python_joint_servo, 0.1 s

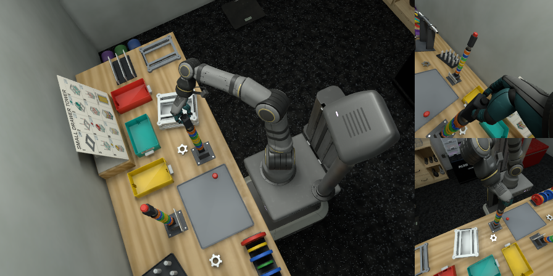R joints -65 -16 -117 86 24 81 -66, 328 -270 1156, -5 19 -98, 97 23 0, 14, tips 12 20 104, 13 56 105, 6 37 57. Torso joints 556. Base. Camera 290 330 2268, -1 -40 -92, -91 38 -16
arm.servo_j([-1.130, -0.275, -2.036, 1.508, 0.420, 1.411, -1.149])
arm.gripper.move(0.014)
arm.move_thumb(0.012, 0.020, 0.104)
arm.move_index(0.013, 0.056, 0.105)
arm.move_middle(0.006, 0.037, 0.057)
torso.move(0.556)
base.move(0.000, 0.000, 0.000)

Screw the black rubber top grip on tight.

arm.servo_j([-0.915, 0.104, -2.071, 1.733, 0.749, 1.270, -1.047])
arm.gripper.move(0.000)
arm.move_thumb(0.016, 0.050, 0.093)
arm.move_index(0.017, 0.028, 0.093)
arm.move_middle(0.006, 0.037, 0.056)
